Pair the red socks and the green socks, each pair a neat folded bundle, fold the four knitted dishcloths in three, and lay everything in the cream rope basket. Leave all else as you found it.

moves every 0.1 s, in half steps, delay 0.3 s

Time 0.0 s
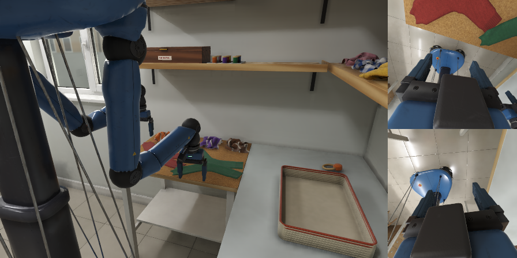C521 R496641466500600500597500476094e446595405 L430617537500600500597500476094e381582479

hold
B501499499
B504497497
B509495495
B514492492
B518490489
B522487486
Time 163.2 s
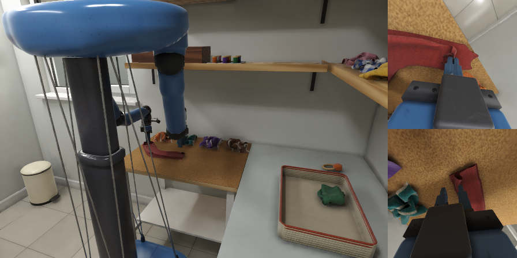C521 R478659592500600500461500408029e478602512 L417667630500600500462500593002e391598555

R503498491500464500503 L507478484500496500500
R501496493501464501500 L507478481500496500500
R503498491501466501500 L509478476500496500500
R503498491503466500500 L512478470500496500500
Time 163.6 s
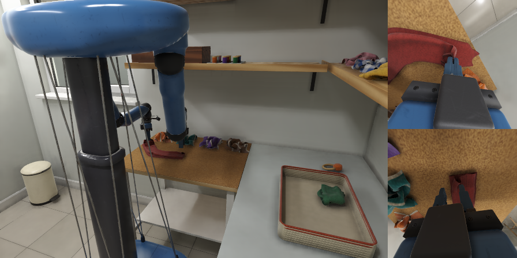C521 R479659591499600501488501401036e478603510 L418662627500600500460500592002e390599553

R503498491503464500503 L516478466500496500500
R503498491501464501500 L517484464500494500500
R501498493500464500500 L518490467500494500500
R501498493500464500500 L518496467499494501500
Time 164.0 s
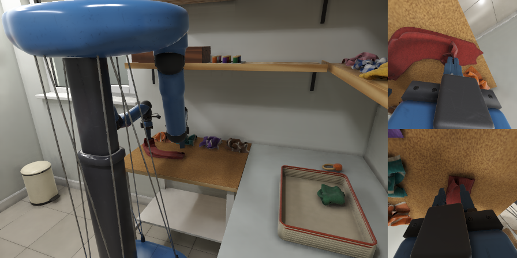C521 R479658589498600502516503401039e478603508 L421657621500600500457500590002e390601548

R501498493501464501503 L520502470500494500500
R501498493501464501500 L523508470499494499500
R503498491501464501500 L523510470499494499500
R503498491503466500500 L523510473500494500500
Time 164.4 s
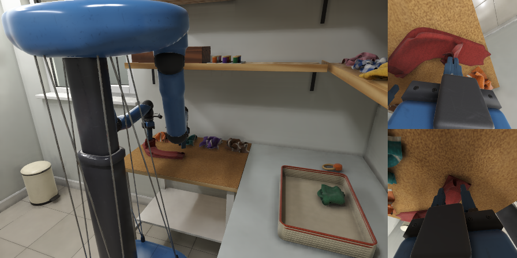C521 R480658587497600502542503410042e479604507 L425655614500600500453499588002e390603543

R501498493503466500503 L522512477500494500500
R501498493500464500500 L519512480501496501500
R501498493500464500500 L517514483506496503500
R501498493501464501500 L515516484506496503500
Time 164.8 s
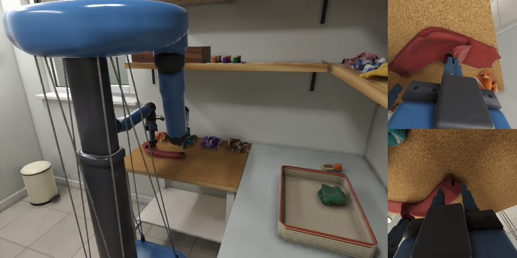C521 R480658586496600503565505424045e479605504 L430657608500600500449500586002e390604539

R503496491501464501503 L515520484506496503500
R503496491501464501500 L514522485507496504500
R503498491501466501500 L511524488507496504500
R501500493501466499500 L511526491506496503500
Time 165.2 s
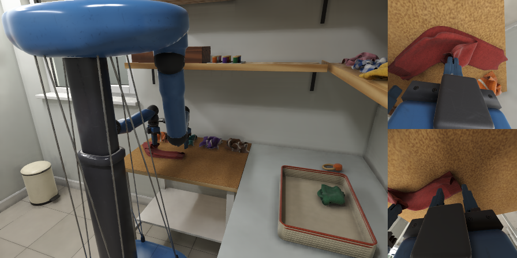C521 R480657584494600502584506446048e479605503 L434661604498600503447496584002e390605536

R501498493501466499500 L510526493506498503500
R501498496501478501500 L504516496
hold
hold
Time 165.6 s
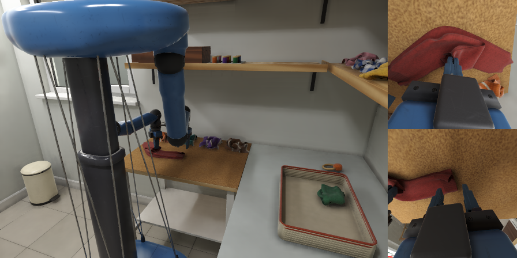C521 R481657583494600502594507467048e479605502 L436666602495600507445491583002e391606533

hold
L501500499500500500510
L501502499500500500516
L503502497
L504502496
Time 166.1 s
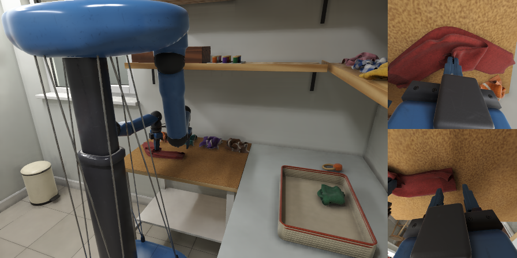C521 R481657582493600502597507476048e479606502 L437668601495599509445490583002e391606533

L507502493
L510500490
L512500487
L515500484
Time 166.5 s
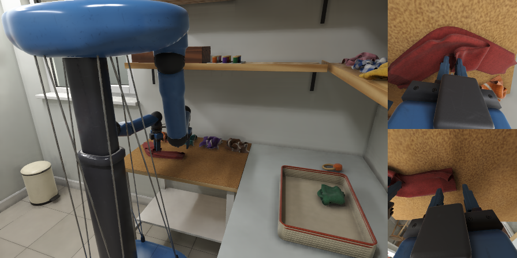C521 R481657582493600502597507476048e479606502 L437668600495599509445490583018e391606533

L512500487
L508498491500500500505
L504490496496502499500
L500480500493504496508
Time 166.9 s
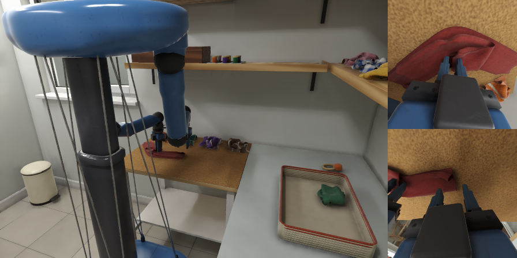C521 R481657582493600502597507476048e479606502 L440669597494599509445490583018e391606532

L497470503491504495500
L494464506493504496512
L493466507493504496500
L492474506493504496503
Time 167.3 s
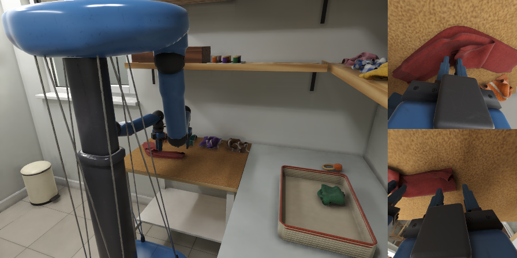C521 R481657582493600502597507476048e479606502 L441666597496600506446492584018e392606532

L488486513496504496500
L482496522499506499503
L473500532500506500500
L466500542500506500503
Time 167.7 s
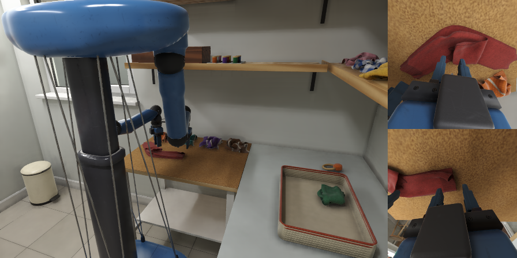C521 R481657582493600502597507476048e479606502 L439659598500600501449499586033e391605534

L460500551500506500500
L458500556500506500503
L456500558500506500500
L459498558501508501503
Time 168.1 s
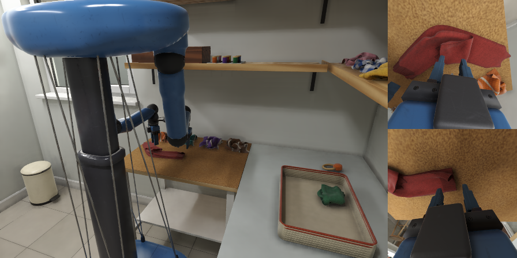C521 R481657582493600502597507476048e479606502 L433659606500600500453500588039e391605537

L465498552501506501500
L469500547500506500500
L473504543
L478508540500502500500
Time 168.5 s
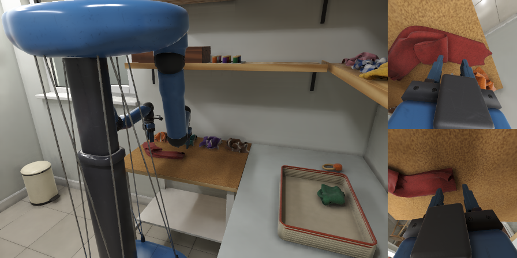C521 R481657582493600502597507476048e479606502 L424659619500600500457500590045e391602545

L481516540499502501500
L481522540499502499500
L483526536499504499500
L485528533
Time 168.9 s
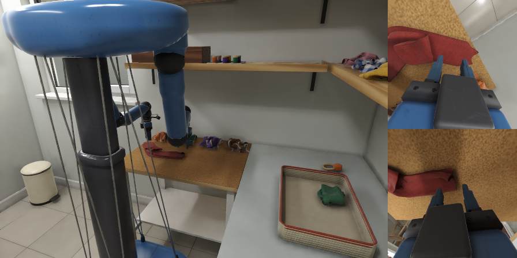C521 R481657582493600502597507476048e479606502 L418661629500600499460501592045e391599553

L491526524500502500500
L495524514
L496522507
L497518500500500500500
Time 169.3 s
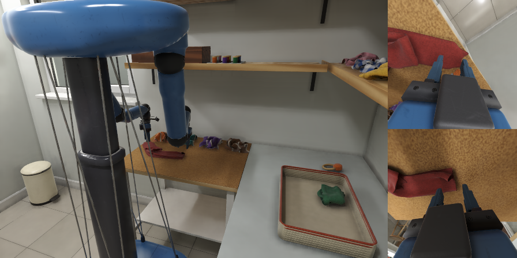C521 R481657582493600502597507476048e479606502 L415666636501600498461502592045e391594562

L500514500
L500512500500500500494
hold
L500502497500500500490
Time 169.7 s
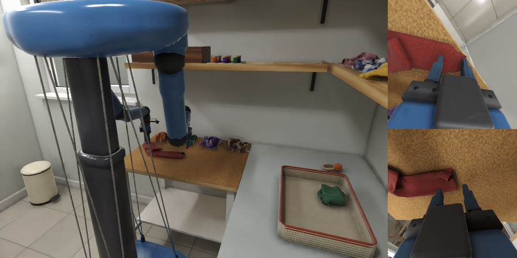C521 R481657582493600502597507476048e479606502 L414672638501600497462503592045e391591565

L501502496
L501502496499500499493
L501502496
L501502496499500499495
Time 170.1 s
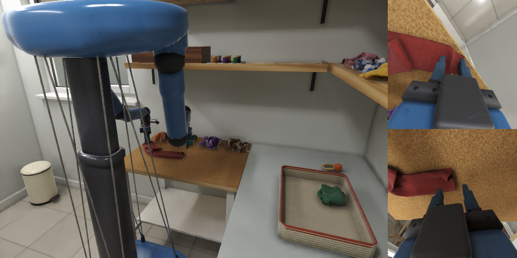C521 R481657582493600502597507476048e479606502 L414672638501600497462503592035e392591566

hold
L500502494497500500495
hold
L501504496497500500495
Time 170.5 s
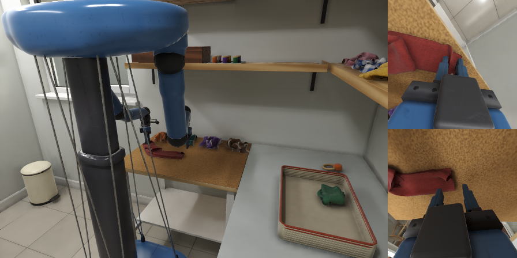C521 R481657582493600502597507476048e479606502 L414672637502600497462504592023e392591566

L501502496
L501502496497500497493
L501502496497500497494
L501502496496500499495
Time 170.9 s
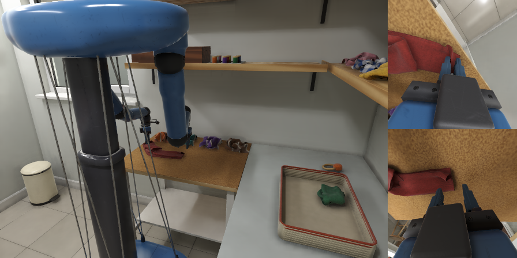C521 R481657582493600502597507476048e479606502 L414672637502600495462505592013e392591566

hold
hold
hold
L499500499
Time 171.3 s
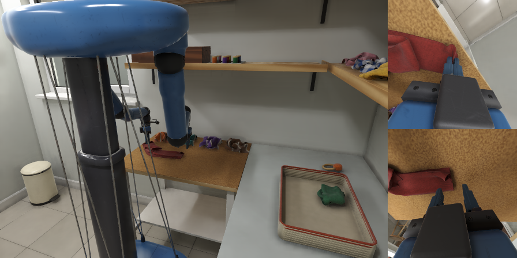C521 R481657582493600502597507476048e479606502 L415672636503600493462508592005e392590567

L499498499
L499498499
L500498500
hold
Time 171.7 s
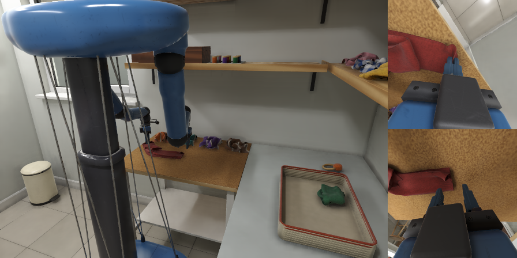C521 R481657582493600502597507476048e479606502 L415672636503600493462508592003e392590567

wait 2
L501494496501500501500
L503488494504500501500
L503486494504500501500
R499498499 L503486494504500501500
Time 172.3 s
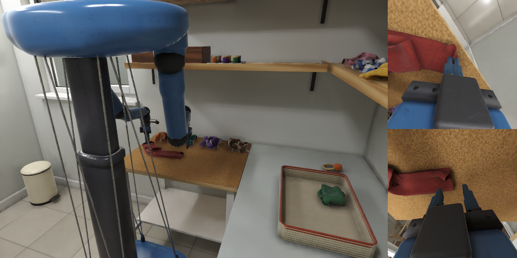C521 R481657582493600502597507476048e479606502 L415672636503600493462508592003e392590567

L501488493506500503500
L500488494506500503500
R500500500 L501488496506500503500
L503488494
